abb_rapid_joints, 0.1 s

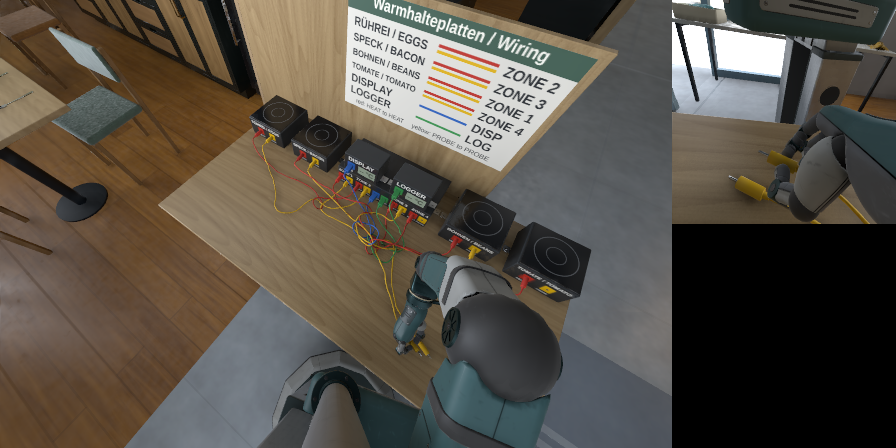R joints -88 55 99 74 -134, 106 327 826, 42 -32 -85, -60 -80 0, 1, tips 17 36 105, 18 59 108, 6 45 62. Torso joints 646. Base. Head 108 62. Camera -80 234 1579, -15 45 -88, 95 31 0
MoveAbsJ [-88.0,54.7,98.6,73.9,-134.1], vmax, fine, tool0;
g_MoveTo 0.8;
Set_thumb [16.6,36.0,105.3];
Set_index [18.2,58.7,108.0];
Set_middle [6.1,45.0,62.0];
Set_torso [646.2];
Set_base [0.0,0.0,0.0];
Set_head [108.3,62.0];

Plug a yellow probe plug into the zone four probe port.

MoveAbsJ [-88.1,54.6,98.7,74.0,-134.1], vmax, fine, tool0;
g_MoveTo 0.0;
Set_thumb [18.7,42.3,101.9];
Set_index [20.3,50.5,103.4];
Set_middle [6.1,45.3,61.2];
